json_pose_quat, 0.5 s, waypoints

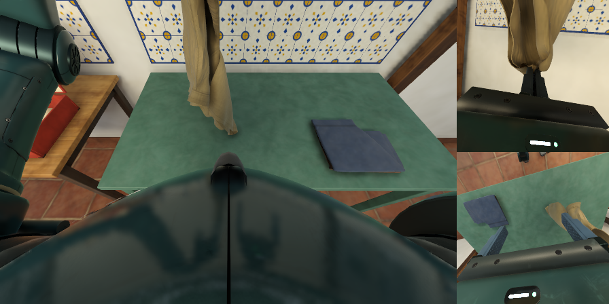R 402 -111 1332, 0 0 -100, 0 100 0, 110. L 561 70 1437, 83 -41 -37, 44 90 0, 3. Base. Head 0 58. Camera 99 0 1366, 53 0 -85, 0 -100 0
{"right": {"position": [0.402, -0.111, 1.332], "rotation": [0.000, 0.001, 1.000, 0.000], "gripper": 0.110}, "left": {"position": [0.561, 0.070, 1.437], "rotation": [0.545, 0.186, 0.808, -0.126], "gripper": 0.003}, "base": [0.000, 0.000, 0.000], "head": [0.002, 1.011]}

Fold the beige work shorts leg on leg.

{"right": {"position": [0.401, -0.111, 1.331]}, "left": {"position": [0.561, 0.076, 1.508], "rotation": [0.586, 0.192, 0.775, -0.142], "gripper": 0.000}, "head": [0.002, 1.010]}
